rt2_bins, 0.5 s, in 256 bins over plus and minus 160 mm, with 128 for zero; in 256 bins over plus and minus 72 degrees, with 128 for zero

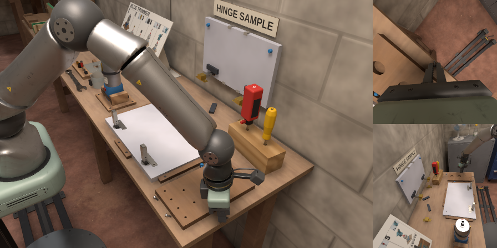R 427 -457 13, 11 -10 -99, -67 -75 0, 8. Camera 90 -778 624, 46 67 -58, 83 -56 1

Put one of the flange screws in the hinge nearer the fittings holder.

0 126 134 148 131 131 125 255
